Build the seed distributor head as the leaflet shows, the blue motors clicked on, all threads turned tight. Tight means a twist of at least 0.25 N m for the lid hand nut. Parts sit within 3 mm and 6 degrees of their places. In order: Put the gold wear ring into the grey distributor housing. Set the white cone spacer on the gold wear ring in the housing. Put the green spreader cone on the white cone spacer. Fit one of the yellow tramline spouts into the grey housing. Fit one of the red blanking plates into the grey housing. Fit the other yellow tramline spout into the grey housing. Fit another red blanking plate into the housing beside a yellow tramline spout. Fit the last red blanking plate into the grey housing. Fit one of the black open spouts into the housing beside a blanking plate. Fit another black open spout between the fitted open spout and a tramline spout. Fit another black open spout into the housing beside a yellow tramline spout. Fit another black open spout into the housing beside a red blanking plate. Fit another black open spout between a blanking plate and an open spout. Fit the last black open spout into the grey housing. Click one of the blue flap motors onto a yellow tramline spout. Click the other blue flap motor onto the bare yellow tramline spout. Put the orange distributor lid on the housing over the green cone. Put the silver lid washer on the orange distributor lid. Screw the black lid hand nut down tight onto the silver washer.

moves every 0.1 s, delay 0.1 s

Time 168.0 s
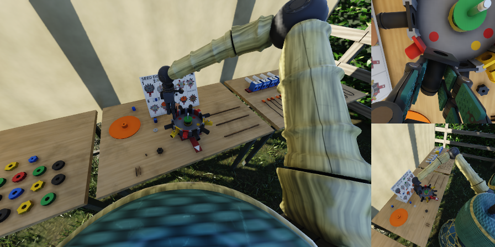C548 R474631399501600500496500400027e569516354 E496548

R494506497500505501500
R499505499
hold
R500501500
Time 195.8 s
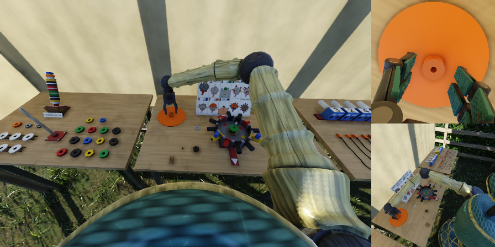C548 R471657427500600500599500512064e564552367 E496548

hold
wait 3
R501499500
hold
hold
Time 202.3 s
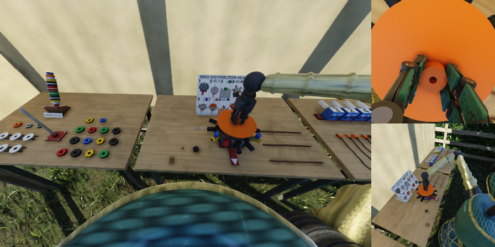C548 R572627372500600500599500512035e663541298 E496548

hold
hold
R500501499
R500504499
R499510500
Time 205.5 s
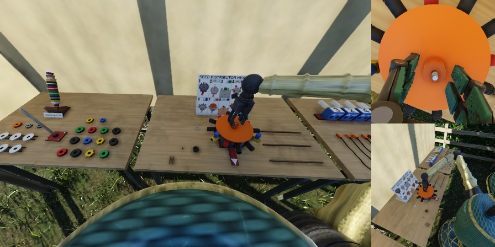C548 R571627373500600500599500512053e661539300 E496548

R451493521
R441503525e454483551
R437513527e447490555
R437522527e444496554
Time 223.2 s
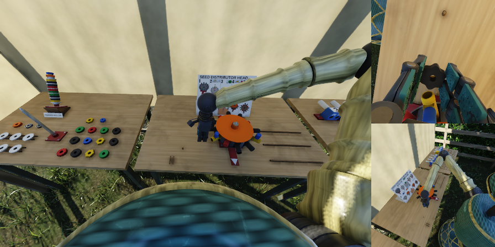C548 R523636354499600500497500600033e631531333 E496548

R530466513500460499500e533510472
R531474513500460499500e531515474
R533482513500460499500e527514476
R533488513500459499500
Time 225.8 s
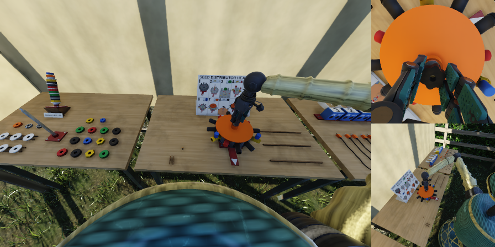C548 R572627372500600500418500443033e665551298 E496548

R499500500
R500500500
R500500500
hold
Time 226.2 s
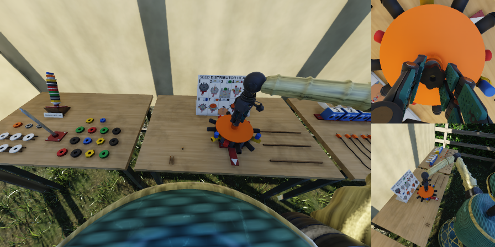C548 R572627372500600500418500443033e665551298 E496548

hold
hold
R499497500
R499495500
R500496500
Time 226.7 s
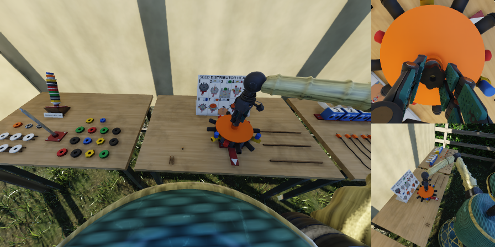C548 R572626372500600500418500443033e665551298 E496548

hold
hold
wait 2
R499501499
R499503499
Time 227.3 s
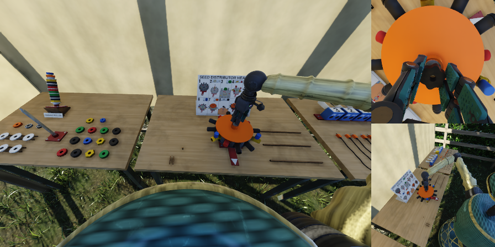C548 R572625372500600500418500443033e666551298 E496548

R500505500
R500505500
R499505500
R499504500
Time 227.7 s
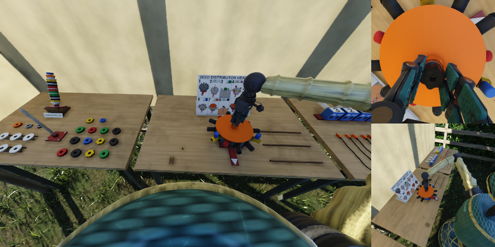C548 R573627372500600500418500443033e665551298 E496548

R499504500
R499504500
R499499500
hold
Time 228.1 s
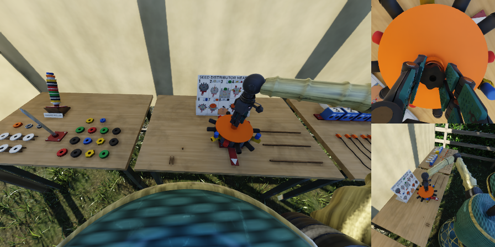C548 R573629372500600500418500443033e665552299 E496548

hold
hold
hold
hold
R499500500501512500500
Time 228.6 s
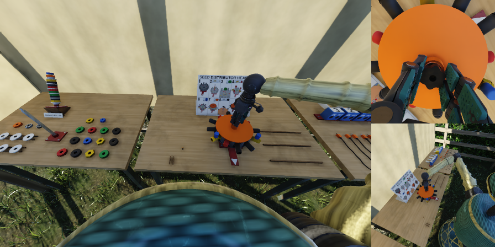C548 R573629372500600500418500443033e665551298 E496548

R499501500501525500500
R498501500500537500500
R498501500500546500500
R499501500500550500500
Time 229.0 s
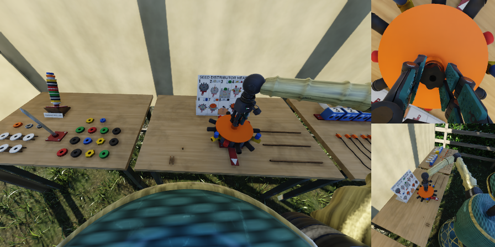C548 R572629372500600500402500482033e665551299 E496548

R499501500500552499500e500501501
R499501501500552499500
R499501501500551499500
R499501501500551499500
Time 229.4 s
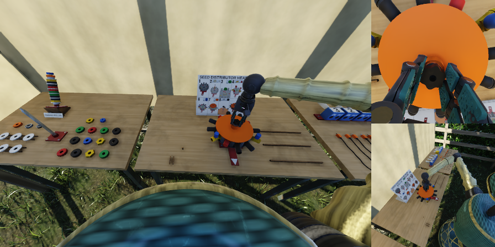C548 R572629372500600500417500556033e665550299 E496548

R500501501500552499500
R500501501500552499500
R500501501500552499500e500500501
R501501500500552499500
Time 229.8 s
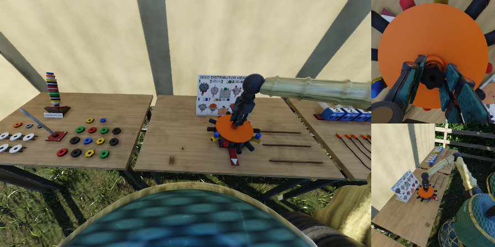C548 R572629372500600500480500598033e665549299 E496548

R501501500500551499500
R501501500499551499500
R501501500499552499500
R501501500499552499500
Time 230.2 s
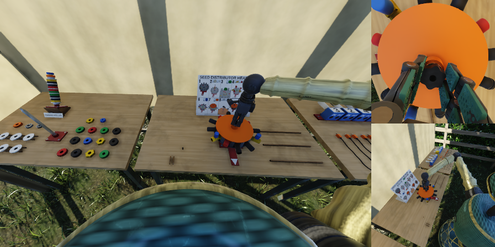C548 R572629372499600500555500584033e665548299 E496548

R501501499499551500500e500501500
R501501499499551500500
R501501499499552500500
R501501499499552500500
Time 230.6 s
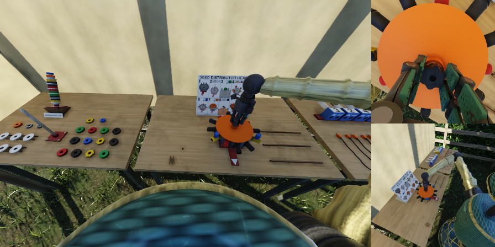C548 R572629372499600500598500521033e664547299 E496548

R501501498499551500500
R500501498499551500500e501501499
R500501498499552500500
R500501498500552500500
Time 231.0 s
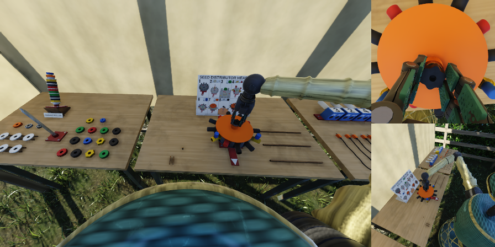C548 R573629372500600501585501447033e664546298 E496548

R500501498500551500500
R500501498500551500500
R499501498500551500500e500499500
R499501498500551500500
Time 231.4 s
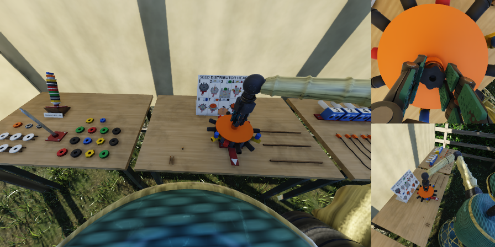C548 R573629372500600501523501403033e664544298 E496548

R499501498500544500500
R499501498500534500500
R499501499500521500500
hold
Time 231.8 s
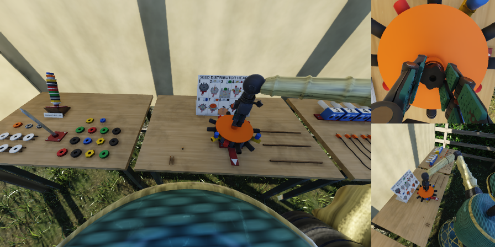C548 R573629372500600500464500407033e664544298 E496548

hold
R499500500500500500500
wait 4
R499500499500488500517
R499501499500474500500
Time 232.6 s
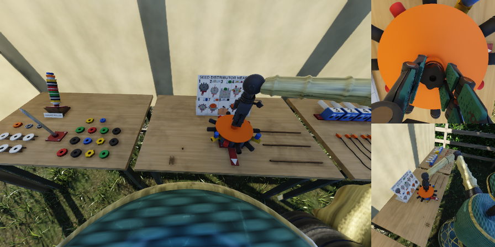C548 R573629372500600500461500408033e663543299 E496548

R499501499500462500500
R500500500500454500500
R500499500500451500500e502505499
R500499500500450500500
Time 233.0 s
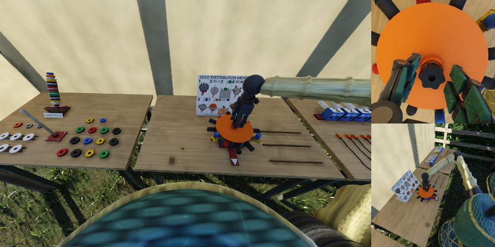C548 R573630372500600500513500401050e664544298 E496548

R499500500500450500500
R499500501500450500500
R499500500499450500500
R499500500499450500500e501505501
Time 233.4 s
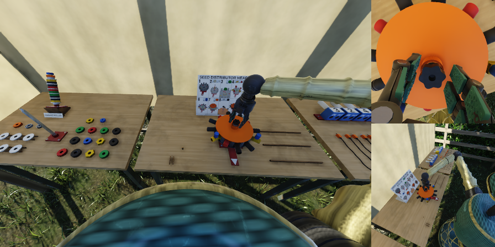C548 R573630372500600500578500437050e664545299 E496548

R500499500500450500500
R500500500500450500500
R499499500500450501500
R498499500500450501500
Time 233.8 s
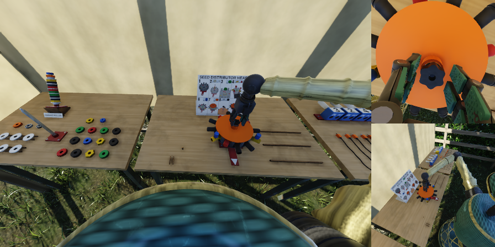C548 R573629372500600500600500508050e664546299 E496548

R499500500500450500500
R500500500500450500500e500504501
R499500500500450500500
R499500500500450500500
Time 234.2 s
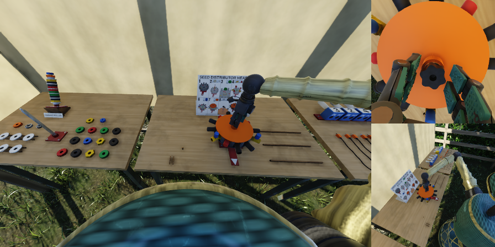C548 R572629372500600500567500574050e664547299 E496548

R499499499500450500500
R499499499500450500500e501504500
R499500499500450500500
R499500500500450500500
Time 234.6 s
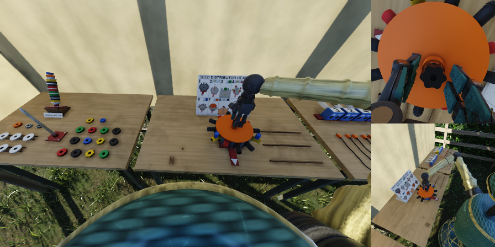C548 R572629372500600500497500600050e665548299 E496548

R499500500500450500500
R499500499500450500500
R500500499500450500500e501506500
R500499499500450500500
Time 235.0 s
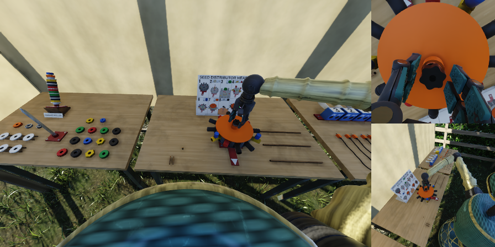C548 R572630372500600500429500571050e665549299 E496548

R500500500500451500500
R499500500500457500500
R499499499500466500473
R499499499500487500500
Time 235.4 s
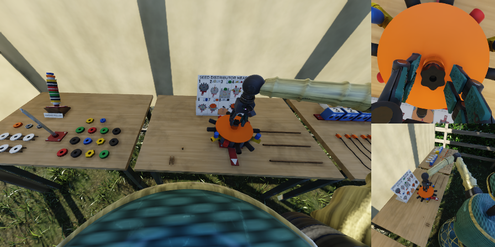C548 R572630372500600500400500507050e665550299 E496548

R500500500500512500500
R500500501500532499500
R499499500500543499500e500501501
R498499500500548500500
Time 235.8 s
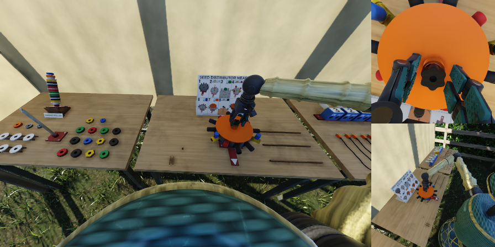C548 R572630372500600500401500517045e665550299 E496548

R500500500500550500500
R499500499500550500500
R499500499500550500500
R499500500500550500500
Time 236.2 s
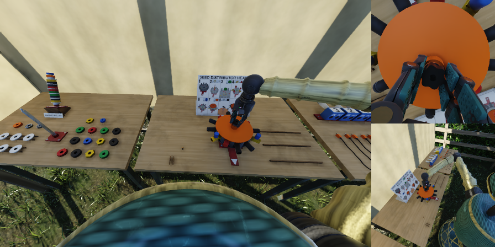C548 R572630372500600500439500579032e665549299 E496548

R499500500500550500500
R499500500500550500500e500501500
R500500500500550500500
R500500500500550500500
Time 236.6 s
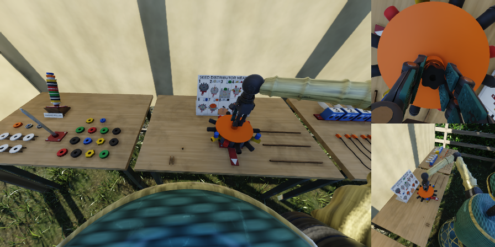C548 R572630372500600500509500600032e664548299 E496548

R500500500500550499500
R500500500500550499500
R500500500500551500500e500499499
R500500500500550500500
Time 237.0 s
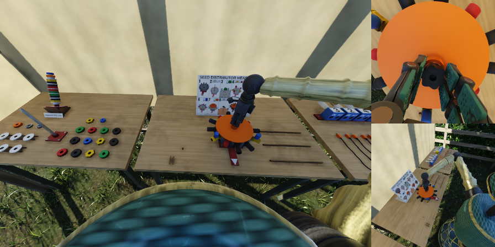C548 R572630372500600499575501566032e664547299 E496548

R500500500500550499500
R500500500500550499500e501501500
R500500500500550499500
R501500499500550499500
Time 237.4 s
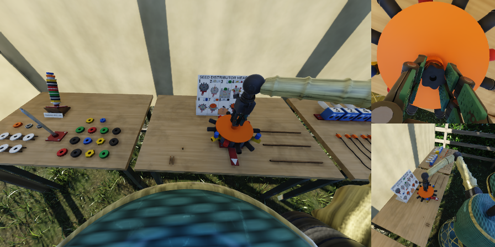C548 R573630372499600500600501496032e664547299 E496548

R501500499500550499500
R500500499500550499500
R500500499500550499500
R500500499500550499500
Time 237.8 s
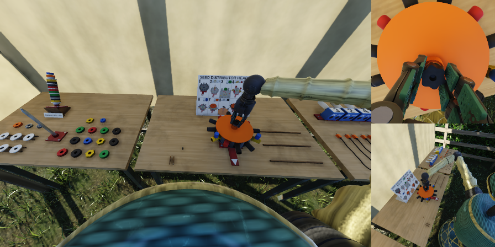C548 R573630372499600501570501429032e664546298 E496548

R500500499500550499500e499499501
R500500499499550500500
R500500499499546500500
R500500498499538499500
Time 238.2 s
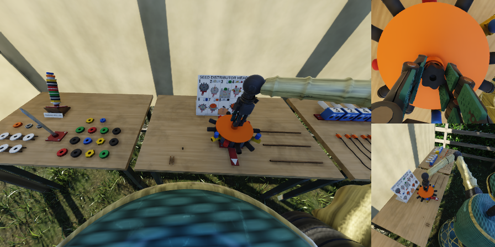C548 R573630372499600501502501400032e664545298 E496548

R500500498499526499500
R500500498499512500500
hold
hold
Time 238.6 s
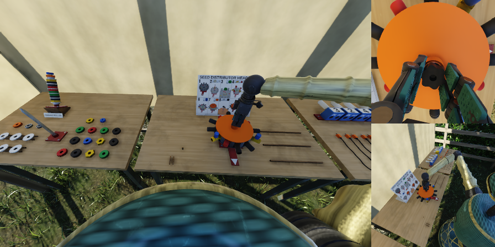C548 R572630372500600501462501407032e664543298 E496548

R500499500500500500500
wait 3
R500500500500500500500
hold
hold
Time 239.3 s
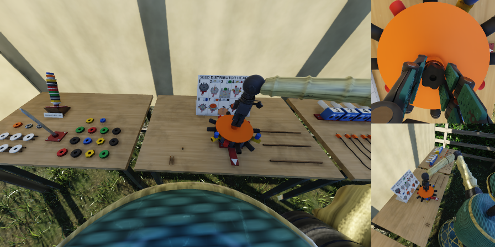C548 R572630372500600501461501408032e663543298 E496548

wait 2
R500500499499486499518
R500500499499473499500
R500500499500462500500
R500500499500454500500
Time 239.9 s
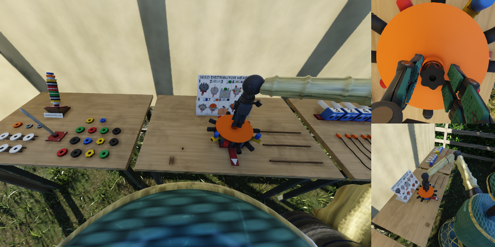C548 R573630372500600500480500402050e663543299 E496548

R500500500500450500500e502504499
R499499500500450500500
R499499500500450500500
R499499500500450500500e501504500
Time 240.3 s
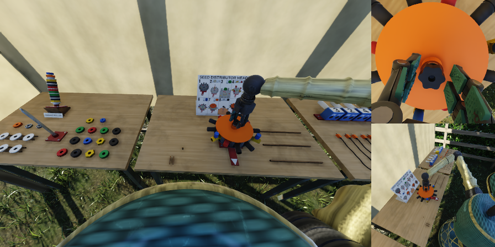C548 R573630372500600500550500413050e664544298 E496548

R499500500500450500500
R500500501500450500500
R500500501500450500500
R499500500499450500500e501504501
